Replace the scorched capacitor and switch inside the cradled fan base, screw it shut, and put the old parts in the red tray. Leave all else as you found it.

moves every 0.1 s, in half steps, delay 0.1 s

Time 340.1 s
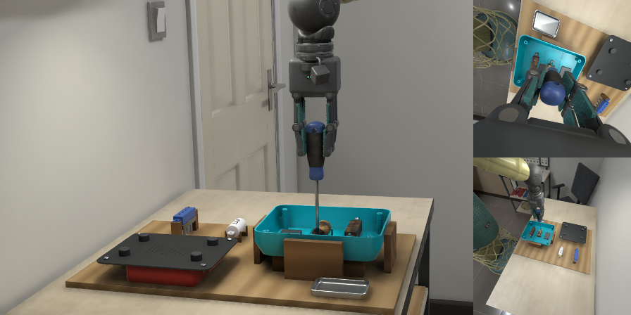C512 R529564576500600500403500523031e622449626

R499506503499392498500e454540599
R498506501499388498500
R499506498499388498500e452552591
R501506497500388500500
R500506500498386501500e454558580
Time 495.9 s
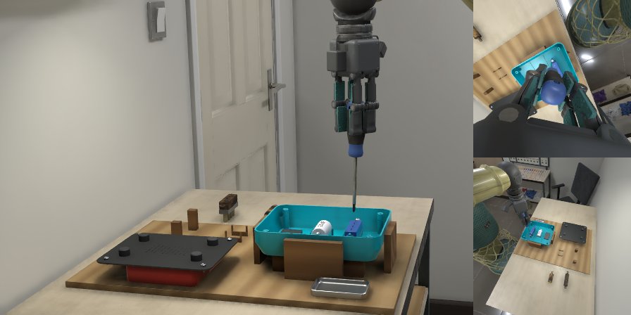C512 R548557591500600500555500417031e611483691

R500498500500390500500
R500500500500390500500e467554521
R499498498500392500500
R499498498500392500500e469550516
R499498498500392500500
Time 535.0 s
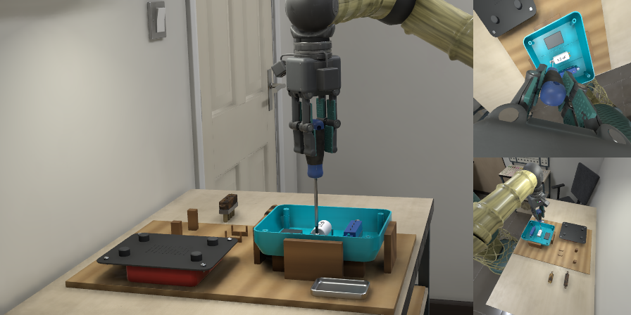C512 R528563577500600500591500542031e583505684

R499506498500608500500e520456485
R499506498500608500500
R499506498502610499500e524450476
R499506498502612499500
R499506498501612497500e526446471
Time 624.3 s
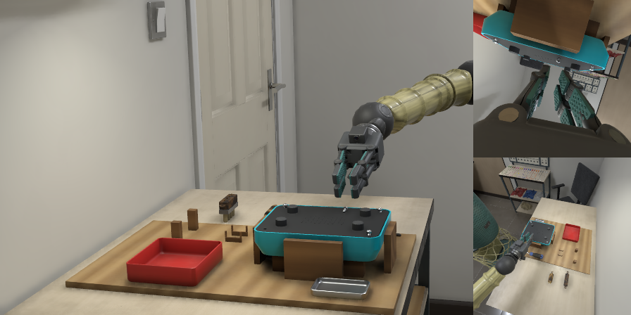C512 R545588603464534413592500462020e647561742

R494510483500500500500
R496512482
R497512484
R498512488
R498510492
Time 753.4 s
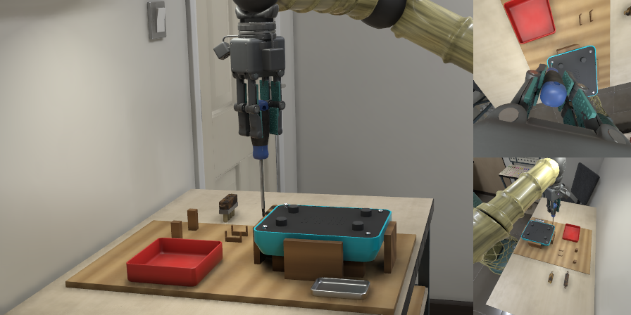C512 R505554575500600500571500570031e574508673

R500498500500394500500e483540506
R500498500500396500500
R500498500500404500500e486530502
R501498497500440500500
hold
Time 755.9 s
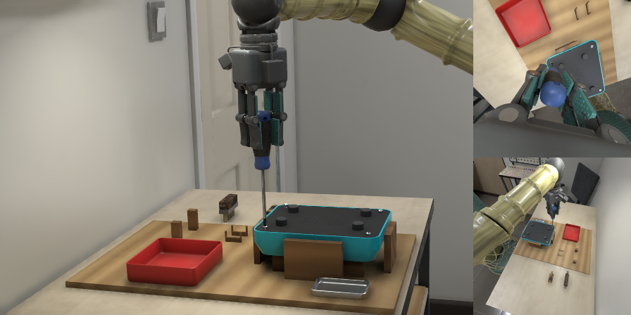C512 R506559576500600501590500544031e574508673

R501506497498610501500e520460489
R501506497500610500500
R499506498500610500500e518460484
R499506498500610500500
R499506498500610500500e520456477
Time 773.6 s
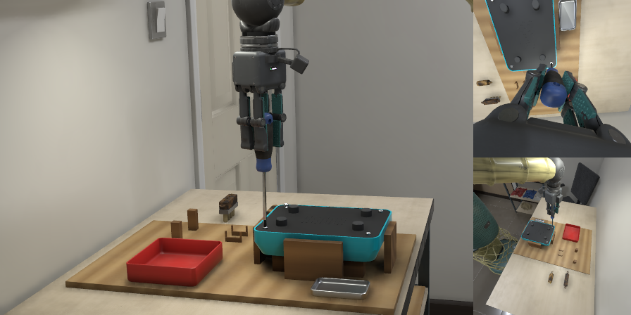C512 R506559574500600500435500424031e593471650

R500482500
R501486497
R499494498
hold
R500500500
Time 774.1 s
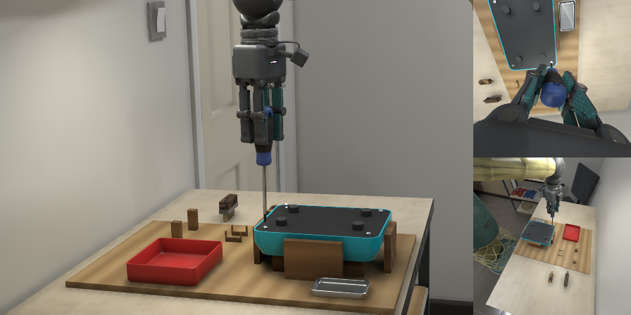C512 R506556574500600500435500424031e594470650

R502498499
R502492499
R501486502500492500500
R504488511500454500500e493520536
R509494520500414500500e484540562
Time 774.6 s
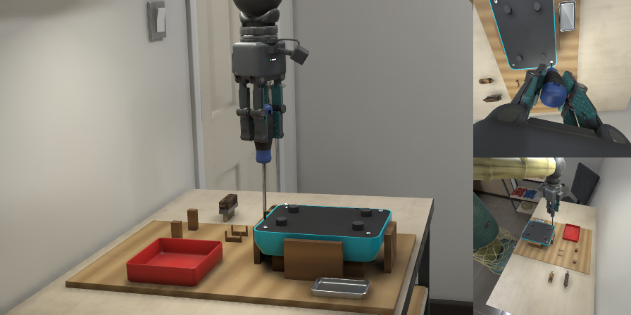C512 R506555574500600500437500422031e594470650

R512498532500394500500e483548573
R513498534500392500500e487550571
R515496533500392500500e490550566
R513498534502392499500e490550562
R512498536502392499500e491548557
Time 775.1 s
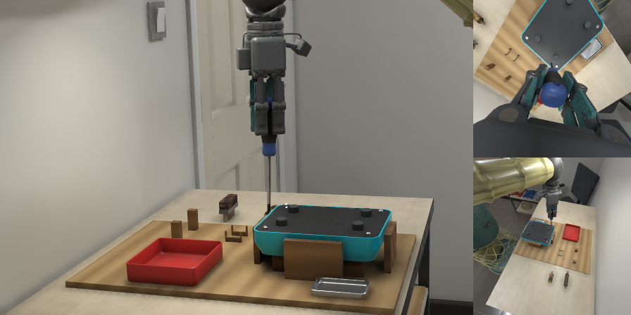C512 R509554582499600500525500403031e591482668

R511498534500392500500e492548555
R510498532500394500500e495548550
R511498534502394499500e496548545
R510498532502396499500e497546543
R509496533500396500500e498544540
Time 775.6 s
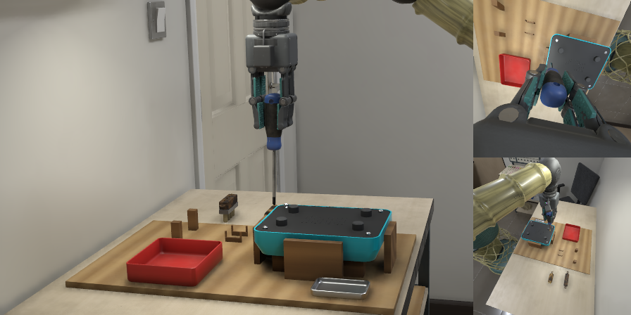C512 R511553591499600500592501461031e590496683

R509498533500396500500e498544539
R509498533500396500500e499544536
R508498531502396499500e500542532
R510498530502396499500e502540531
R509496529500396500500e501538529
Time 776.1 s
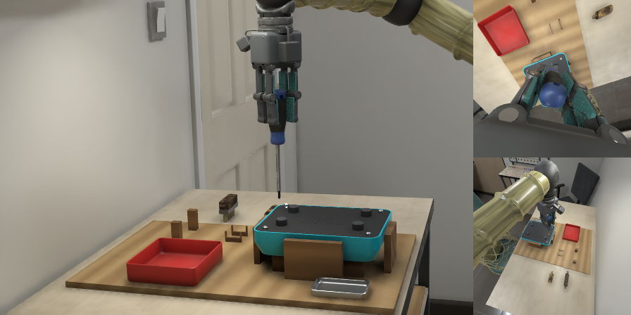C512 R514553601499600500578500563031e589508694

R509496529500396500500e502538527
R506498525500396500500e499538521
R503498516500398500500e494534514
R502500508502416499500e492526509
R503500501502458499500
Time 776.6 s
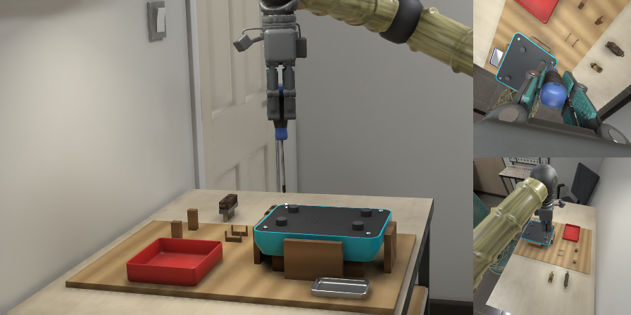C512 R516552608500600500491500600031e589518701

R502498499500488500500
hold
hold
R499500498
hold
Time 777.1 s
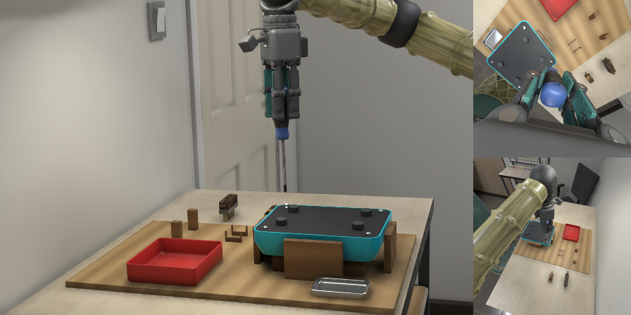C512 R516552609500600500473500596031e589520701

hold
hold
R500510500
R501520497
R501522497
R500520500
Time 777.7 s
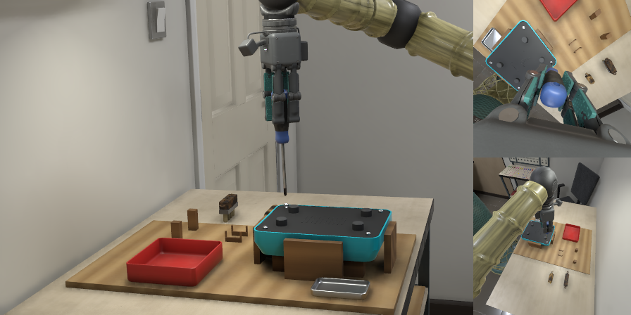C512 R516554609500600500473500596031e589520701

R500516500
R500512500
R500508500
R500506500500506500500
R500506500500542500500e504496501
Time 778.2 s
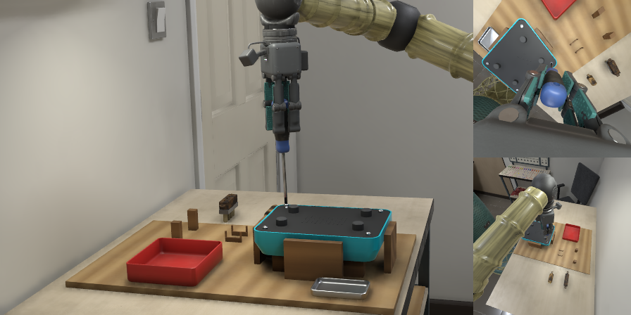C512 R516558609500600500473500596031e589522702

R500506500500582500500
R501504497500602500500e512474498
R501504497500606500500
R499504498500604500500e513470496
R499504498500604500500
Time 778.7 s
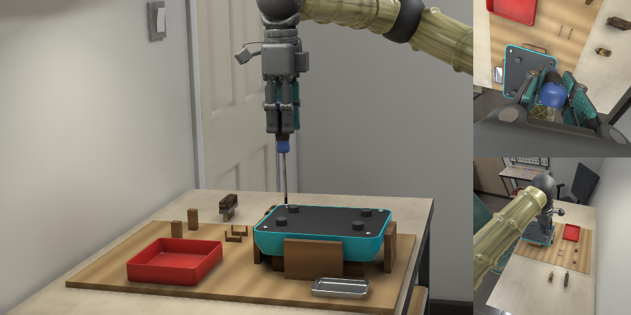C512 R517559609500600500542500591031e591516701

R499504498500606500500e515470493
R501504497501606502500
R499504498501606502500e515468493
R499504496501606502500
R497504497501604502500e515464489
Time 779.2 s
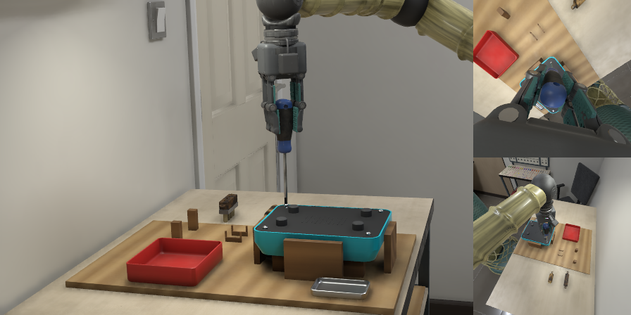C512 R517559609500600500599500516031e595507699

R499504496501606502500
R497504499501610502500e518462486
R497504499501610502500
R497504499501608502500e519458479
R497504499501610502500
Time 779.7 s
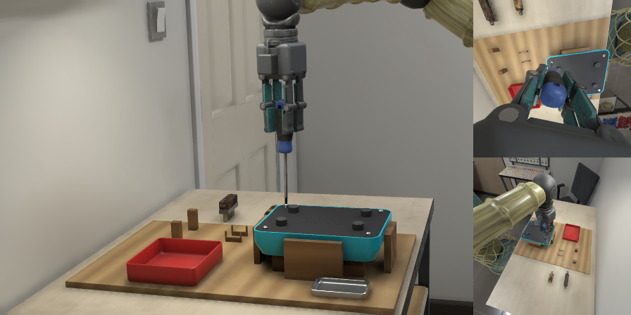C512 R517559608501600499566499425031e599496695

R497504499503608501500e519456473
R497504499503610501500
R497504499502610499500e519452467
R498504501500610500500
R498504501500612500500e521450460
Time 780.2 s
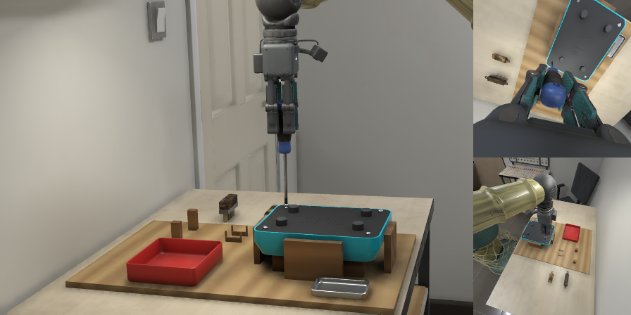C512 R516559608500600500479500402031e604484687

R498502501503614501500e521450453
R497502499503616501500
R498502501500614500500e523446442
R498502501501614502500e525446440
R498502501503614501500e525446433
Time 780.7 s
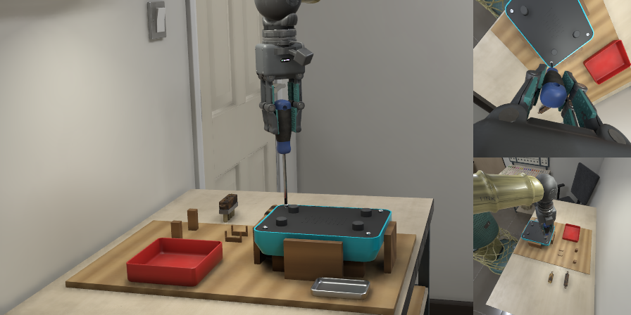C512 R516559608501600499404500471031e611470674

R498502501503614501500
R498502501503586501500e520460437
R500502500503540503500
hold
R499502503
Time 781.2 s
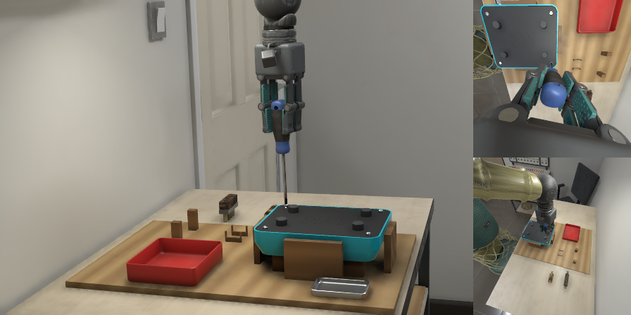C512 R516559608500600499419501559031e616460660

hold
R498494501
R498482501
R500480500503468501500e500508519
R501488497502420499500e484532555
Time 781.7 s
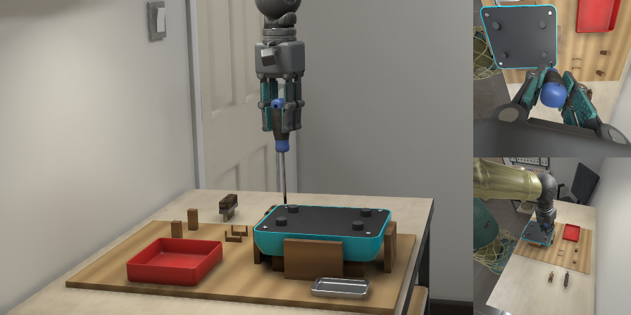C512 R516558608500600499420501559031e617459660

R500496500500390500500e475550573
R499498503500382500500
R502496499500382500500e475556565
R501496496500382500500e472560562
R499500498500382500500
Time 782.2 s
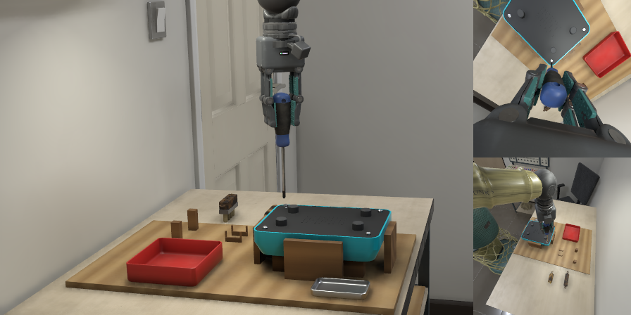C512 R516555609499600500405499469031e611471676

R500500500500386500500e475554546
R501496497500386500500
R502496499502386499500e474552538
R502498499502388499500
R500500500500390500500e478548528
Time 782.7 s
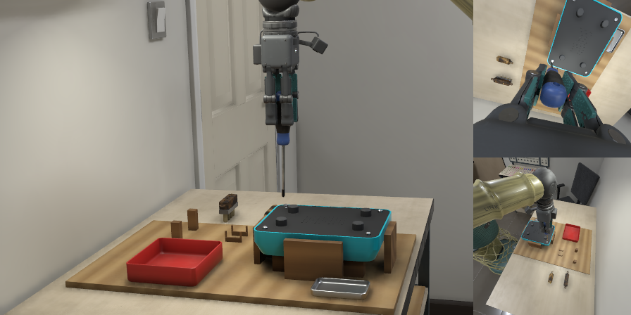C512 R516555609499600500472500404031e605485688

R501498497500392500500
R501498497500394500500e480544523
R501496497500392500500
R500498500500394500500e478542517
R500498500500392500500
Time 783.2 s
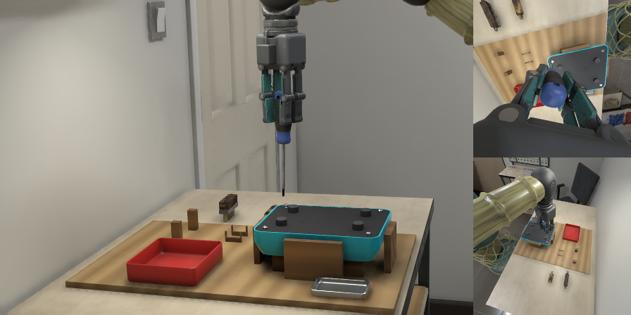C512 R516554608499600500568500427031e599497695

R500500500502392499500e482542514
R501498497502394499500
R499498498500392500500e483538512
R501496497500392500500
R502498499500394500500e484536509
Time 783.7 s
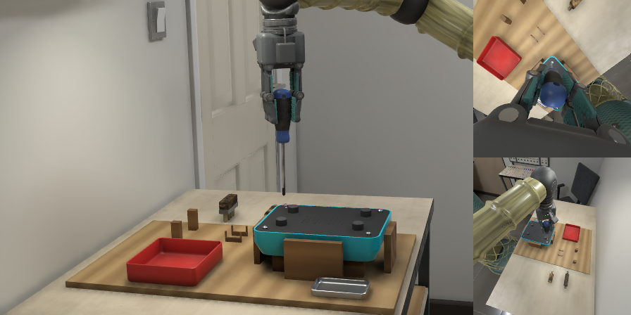C512 R516554609500600500596500529031e594507699

R501498497500392500500
R499498498500392500500e483538507
R499496498500392500500
R500498500500400500500e487532506
R502498499500438500500
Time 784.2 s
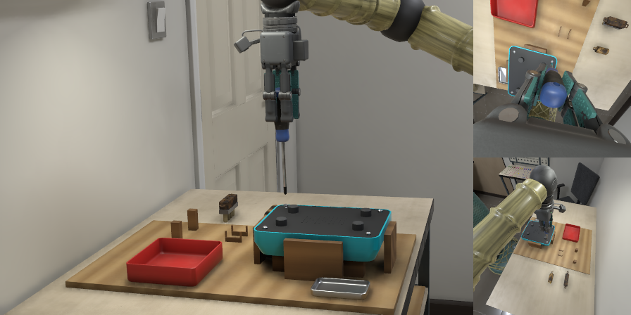C512 R516553609500600500526500597031e590517701

R502500499500480500500
hold
R499498498500500500500
hold
R500500500
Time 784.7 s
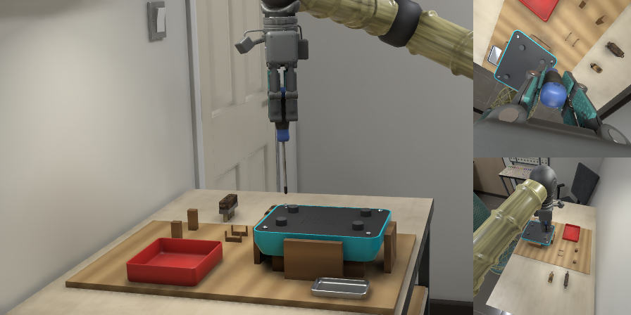C512 R517553609500600500499500600031e589519701

R500508500
R497514499
R497518499
R500518500
R502516499
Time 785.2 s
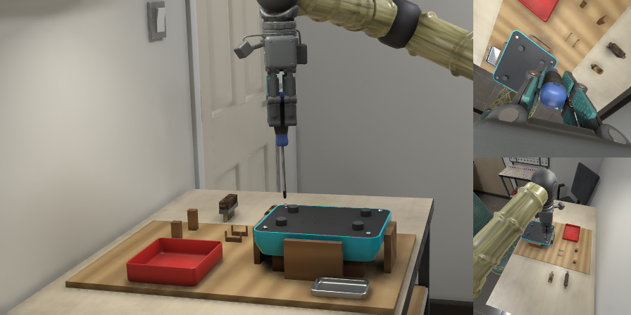C512 R516556609500600500499500600031e589520701

R500514500
R500510500
R500506500500506500500e499508503
R499506498500542500500e503498501
R500506500500582500500
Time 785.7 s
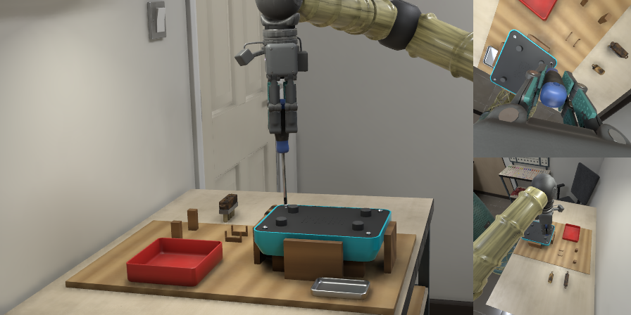C512 R516559609500600500499500600031e589521702

R501506497500600500500e512474498
R501506497500604500500
R499506498498606501500e513472496
R499506498498608501500
R501506497498608501500e515470493
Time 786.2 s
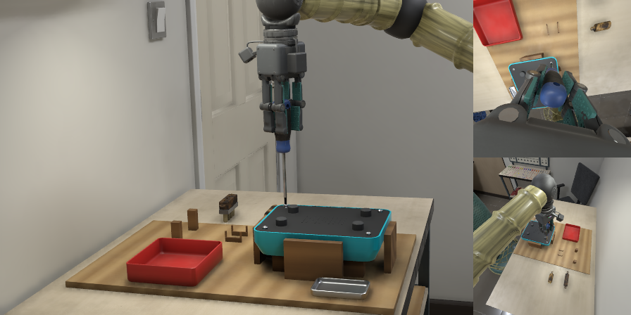C512 R517559609500600500577500563031e592514701

R501506496500608500500
R499506496500608500500e513466489
R499506496500608500500
R499506496500608500500e515464489
R499506498500610500500
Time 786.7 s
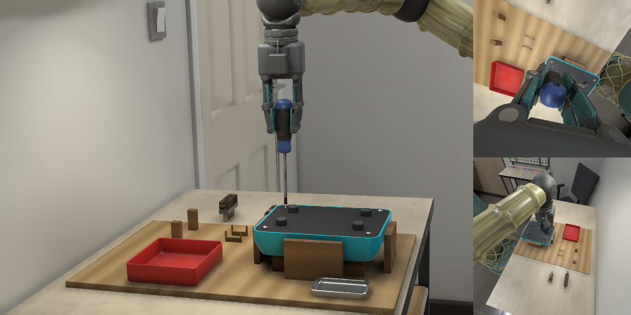C512 R517559608500600500595500469031e596504698

R499506498500610500500e516462484
R499506498500608500500
R499506498500608500500e516460478
R499506496500610500500
R499506496500610500500e516456472
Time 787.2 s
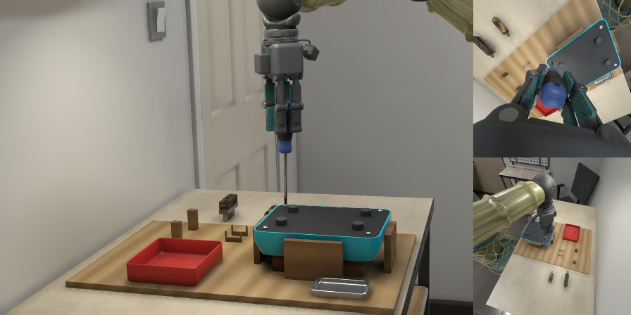C512 R517559608500600500523500403031e601493693

R499506498499614498500
R499506498499614498500e519454467
R499506498500614500500
R499506498500614500500e522452457
R498506501500614500500
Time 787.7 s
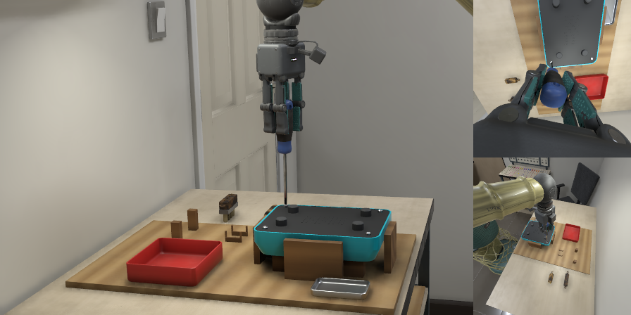C512 R517559608500600500435500424031e606479684

R498506501499616498500e523448446
R501506502500620500500e523446440
R500506500502620499500e524444431
R501506502502608499500e520450431
R501506502501564497500
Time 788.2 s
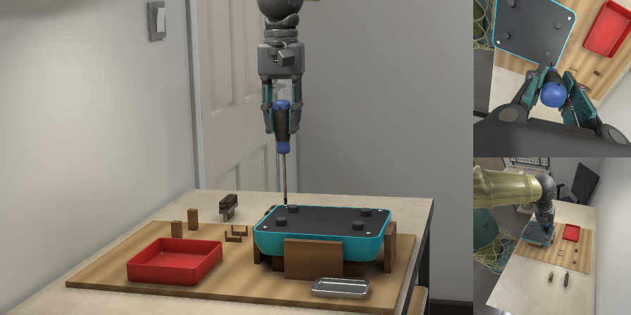C512 R516559608499600499406500533031e613466670

R503506501501522497500
hold
R502506499
R501502497
R502492499
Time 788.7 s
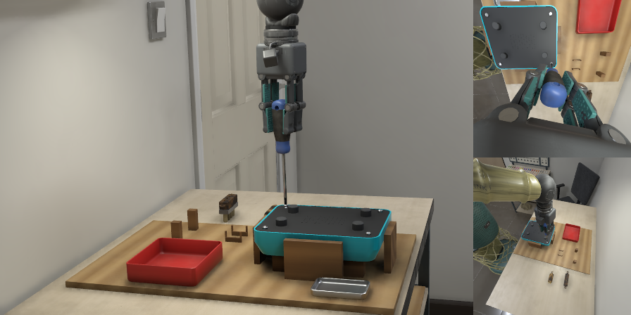C512 R516559608499600499419500559031e615462664

R502482499502490499500
R499482498500446500500e492522534
R499492498500402500500e478546564
R497500503500386500500e472556570
R499498503500382500500e473556565
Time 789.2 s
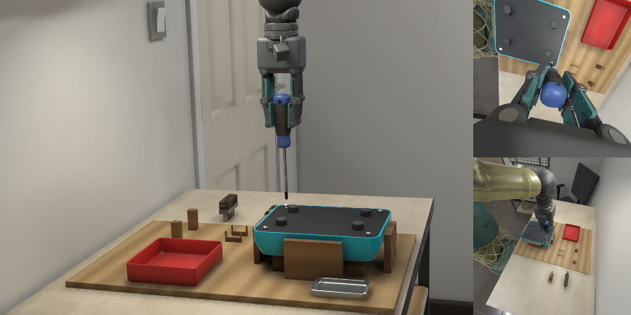C512 R517556608500600500403500524031e613466670

R501496497500386500500e473554555
R501498497500388500500e475554548
R500498500500388500500e476552543
R500498500500388500500e476550537
R499498498500386500500e475550533
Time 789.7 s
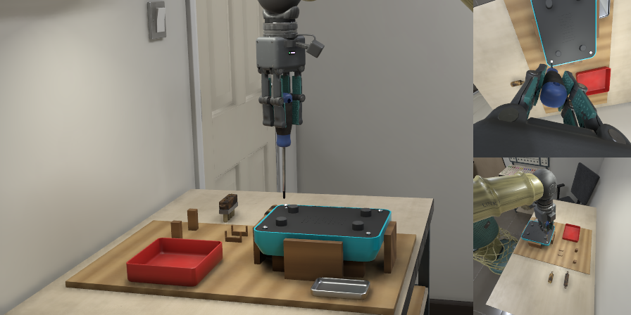C512 R516555608500600500433500426031e607481685

R499498498500386500500e476550531
R500498500500390500500e479546528
R500498500500392500500e480544523
R499498498500392500500e480542521
R499498498500394500500e481542519
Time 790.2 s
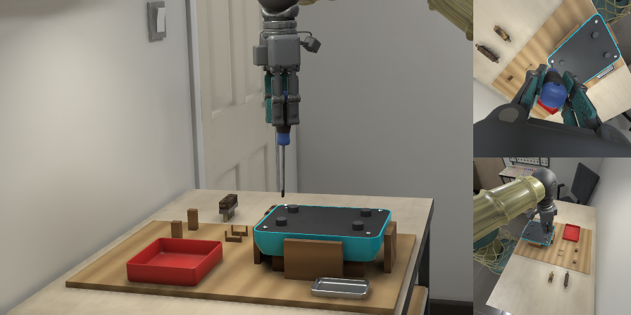C512 R516555608500600500532500405031e601494693

R500498500501392502500
R502498499501392502500e482540514
R501498497500394500500
R499500498500392500500e480540511
R498498501500392500500
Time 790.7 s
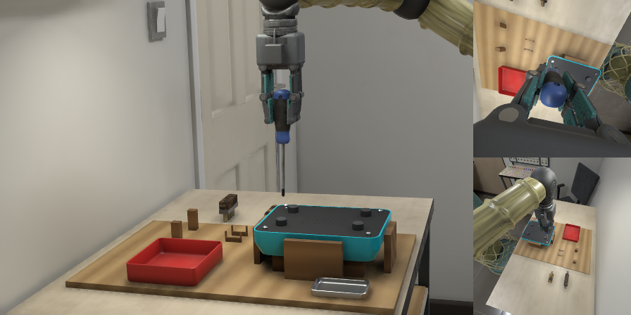C512 R516554608500600500597500477031e596504698

R500498500500394500500e484536509
R500496500501392502500e482538508
R499498498501392502500
R500498500500392500500e485532505
R501498497500394500500e485534505
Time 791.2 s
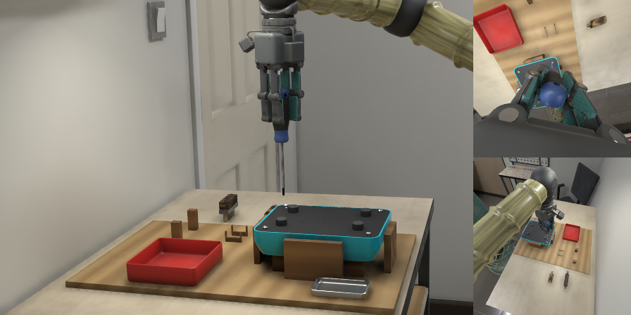C512 R516554609499600500578500563031e591514700

R500498500500396500500e484534503
R500498500500414500500
R499498498500454500500
hold
hold
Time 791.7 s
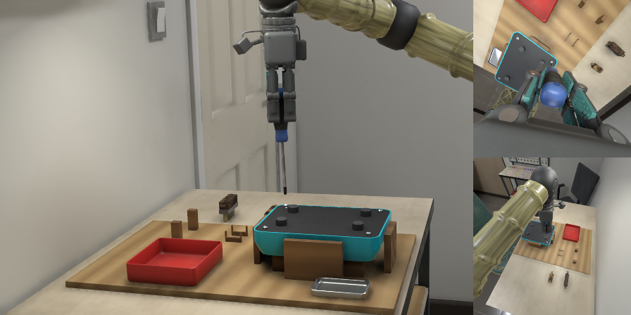C512 R516553609500600500499500600031e588521701

R500500500500500500500
hold
R502500499
R502502499
R501510502
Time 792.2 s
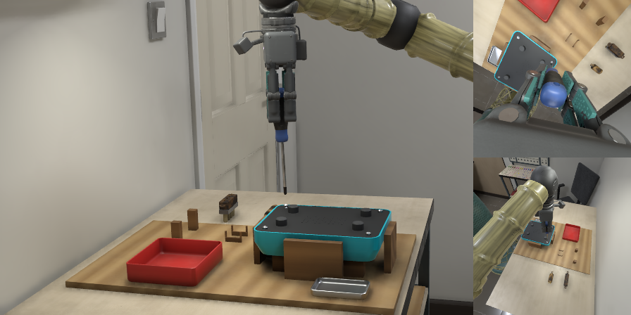C512 R516553609500600500499500600031e588521701

R501516502
R500518500e497514505
R500516500
R500516500
R502512499
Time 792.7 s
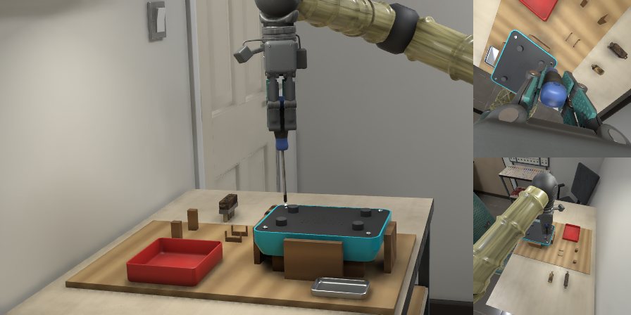C512 R516557609500600500499500600031e588523702

R502508499
R500506500500516500500
R500506500500556500500e504488499
R500506500502588499500
R502506499502600499500e511474496
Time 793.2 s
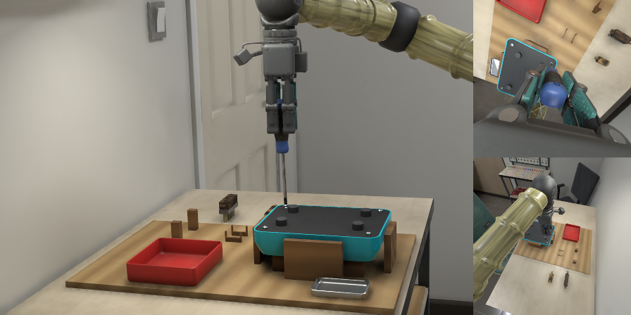C512 R516559609500600500526500597031e589522702

R502506499500604500500
R500506500500604500500e513472496
R500506500500604500500
R501506497500604500500e513470494
R501506497500608500500
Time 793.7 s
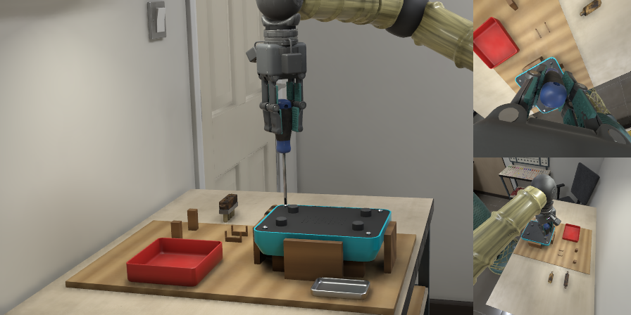C512 R517559609500600500594500534031e593514701

R501506497500610500500e514468491
R499506496500610500500
R499506496500608500500e513464487
R499506496500608500500
R499506496500608500500e515460482
